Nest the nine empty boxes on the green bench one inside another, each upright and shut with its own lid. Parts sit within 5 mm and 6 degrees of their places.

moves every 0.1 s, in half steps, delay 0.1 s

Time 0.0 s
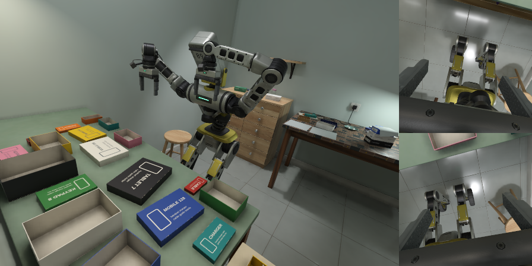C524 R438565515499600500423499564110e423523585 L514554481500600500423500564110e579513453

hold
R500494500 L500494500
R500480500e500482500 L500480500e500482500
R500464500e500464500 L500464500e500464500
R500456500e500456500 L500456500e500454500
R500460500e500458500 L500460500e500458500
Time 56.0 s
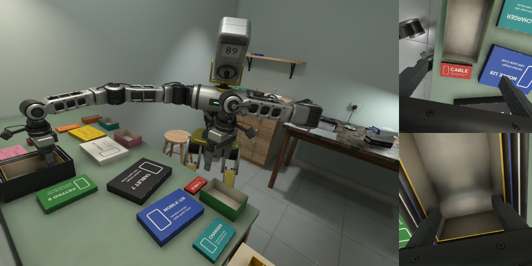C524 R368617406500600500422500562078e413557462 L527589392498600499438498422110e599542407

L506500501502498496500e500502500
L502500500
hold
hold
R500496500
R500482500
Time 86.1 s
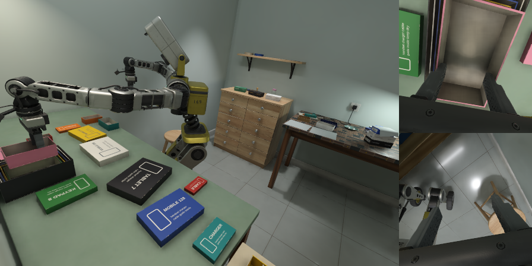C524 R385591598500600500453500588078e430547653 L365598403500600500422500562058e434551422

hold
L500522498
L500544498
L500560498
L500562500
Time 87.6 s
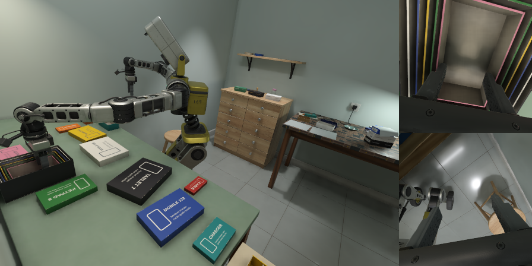C524 R385591598500600500453500588078e430547653 L366619403500600500422500562048e435561422

hold
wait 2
L500482500500500500503e496484498
L500460500
L500432502
L501418510502504500500
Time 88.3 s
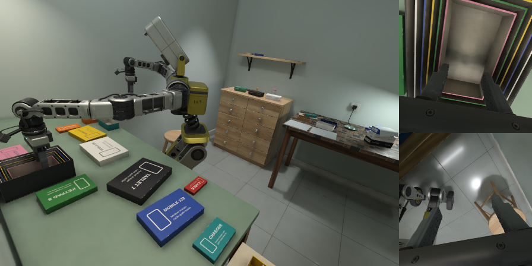C524 R385591598500600500453500588078e430547653 L366611403500600500422500562051e436556421

L503436542500516500500
L507468578500528500500
L509492596500536498500
L509500598500536498480e513498492
L509502598502536500500e502494498
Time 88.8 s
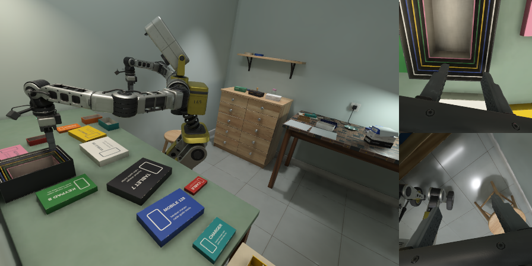C524 R385591598500600500453500588078e430547653 L367602422500600499439501579043e439553419

L509500598502536500500
L509500598500538500500
L508500600500538500500
L509502598502536500500
L509500598502536500500
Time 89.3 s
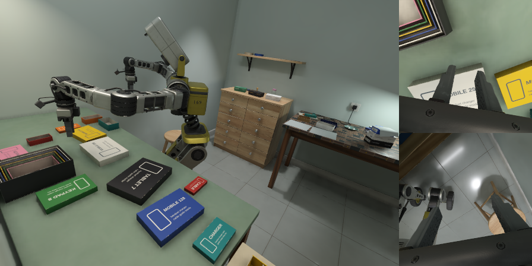C524 R385591598500600500453500588078e430548653 L370603448500600500470500595031e437553420

L509500598500536500500
L507500598500536500500e467492528
L507500598502536498500
L507500598502536500500
L509502598500536500500
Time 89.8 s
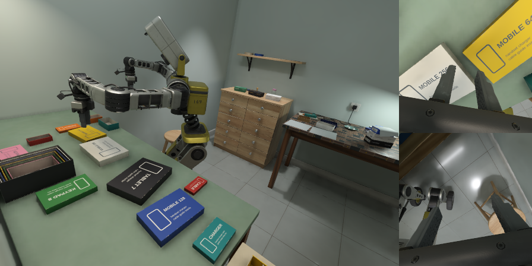C524 R385591598500600500453500588078e430547653 L373603474500600500503500600031e428552428

L509500598500538500500
L509500596500538500500
L509502596500536500500
L509500598500536500500e461494561
L507500598502536500500e463490565
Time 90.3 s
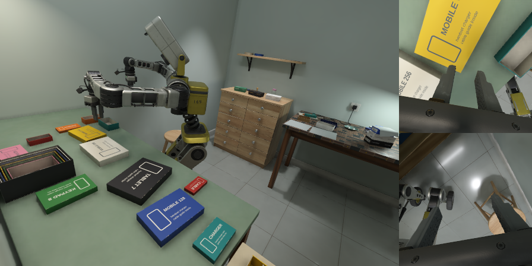C524 R385591598500600500453500588078e430547653 L376603498500600499534501594031e420553439

L507500598502536500500
L507506594500534500500
L502526582500530500500
L496552567500522500500
L495562539500512500500
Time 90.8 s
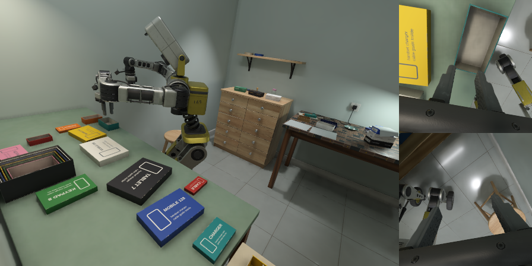C524 R385591598500600500453500588078e430547653 L377607522500600499560500580031e411553457

L496556515
L496532502
L498510500
hold
hold
L500516500
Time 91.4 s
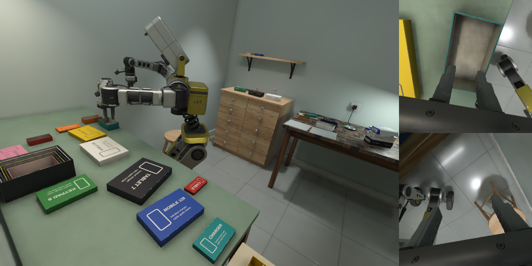C524 R385591598500600500453500588078e430547653 L376616525500600499563501578031e410559462

L500530500
L500536500
L500532500
L500520500
L500506500502500500518
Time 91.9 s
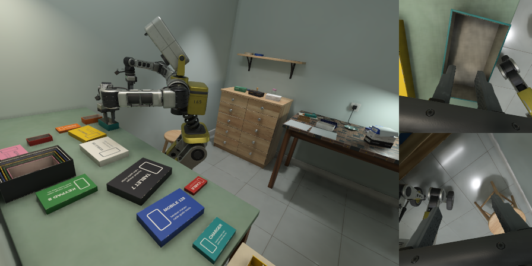C524 R385591598500600500453500588078e430547653 L376623525500600499563500578031e410563462

hold
hold
hold
L500498500
L500492500e498488502
L500480500
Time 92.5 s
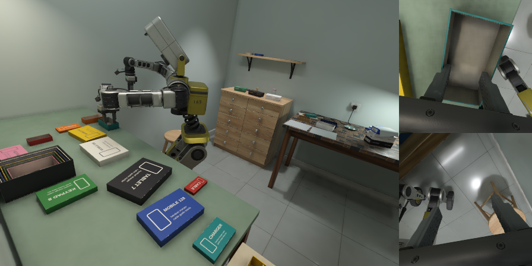C524 R385591598500600500453500588078e430547653 L376623525500600500563500578045e410562462

L500452500
L500426498
L499406494500498500500
L500406484500494500500
L498430452500482500500
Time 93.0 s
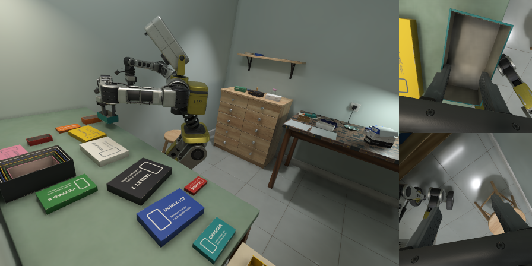C524 R385591598500600500453500588078e430547653 L376606524500600500562500578045e410553460

L497460420500472500500e523476437
L495484404500466500500e530488426
L495498402500464500500e532496430
L495502402498464500500
L494502400498464500500
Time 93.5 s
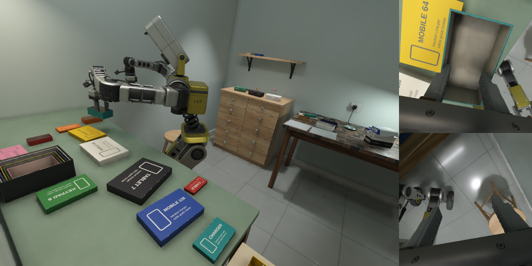C524 R385591598500600500453500588078e430547653 L375599503500600500538500592045e418550442

L494500400500464500500
L493502402500462500500
L493500402500462500500
L493500402500464498500
L493502402500464498500e536496464
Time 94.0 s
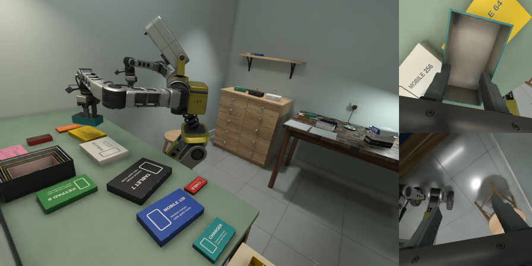C524 R385591598500600500453500588078e430547653 L373598476500600500505500600045e428552428

L493502402500464500500
L493500402500464502500
L491500402498464500500
L491502402498464500500
L490502400500464500500
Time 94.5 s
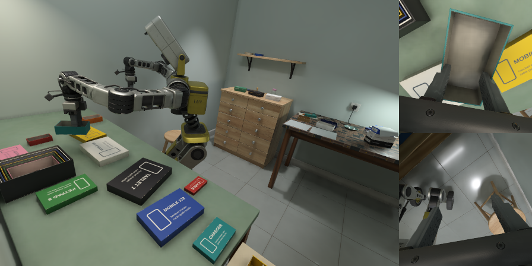C524 R385591598500600500453500588078e430547653 L370599450500600500471500596045e437552421

L490500400500464500500
L489500403500464500500e507494495
L489502403498464500500e506496497
L488500401498464500500e500498502
L490500400500464500500e489498507
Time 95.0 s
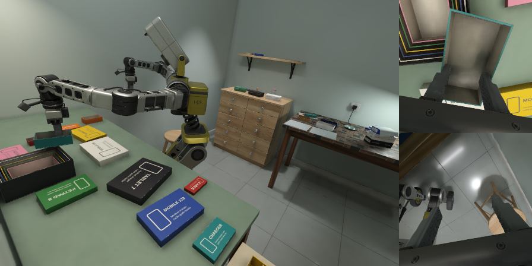C524 R385591598500600500453500588078e430547653 L367599423500600500441500581045e438552419

L489502403500466500500e480498516
L488500419498472500500
L491500439498478500500
L494498468498488500500
L497500490
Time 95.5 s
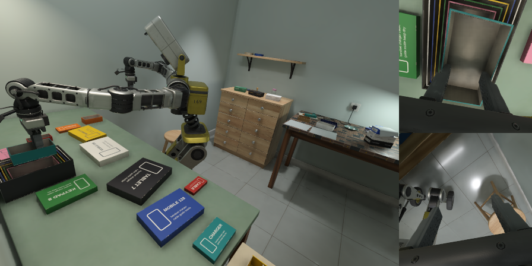C524 R385591598500600500453500588078e430547653 L365599402501600500422500562045e432551424

hold
hold
L500522500
L502544500
L502560500500498500500
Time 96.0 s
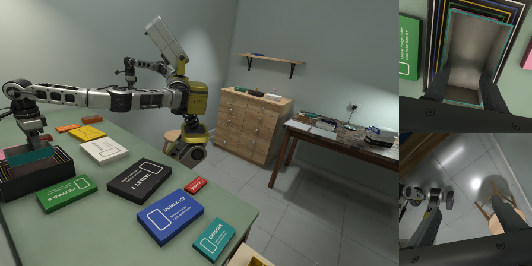C524 R385591598500600500453500588078e430547653 L364601402500600500422500562045e433552424

L500562500
L500562500
L500556500
L500542500
L500526500
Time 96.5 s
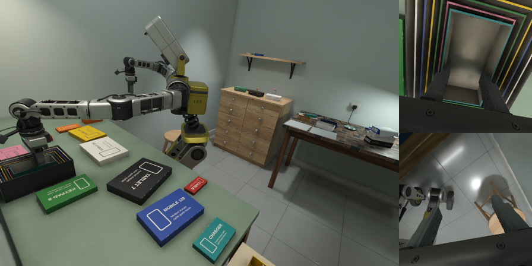C524 R385591598500600500453500588078e430547653 L365618401500600500421501562045e433560423

L500512500
hold
hold
L500500500500500500490
L500500500500500500490
